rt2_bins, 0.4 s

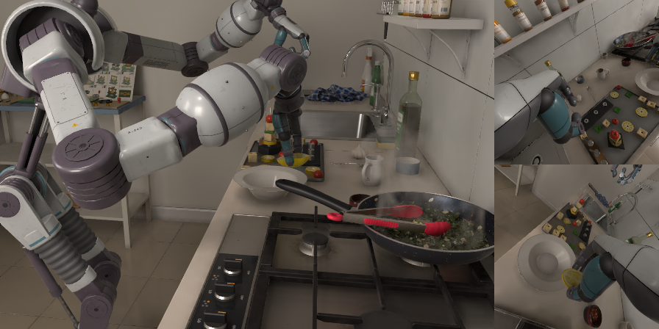R 632 -369 131, 15 -9 -99, 33 94 -3, 41, tips 21 22 154, 30 84 156, 6 84 156. L 740 103 294, -9 -14 -99, -82 57 -1, 7, tips 24 -38 133, 26 -78 135, 9 -54 93. Base. Camera 355 -1470 480, 14 94 -32, 99 -15 0

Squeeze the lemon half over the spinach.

0 102 168 88 139 148 138 199 128 128 128 128 128 128 128 128 128 128 128 128 128 128 128 239 128 128 128 128 128 128 128 128 128 128 128 128
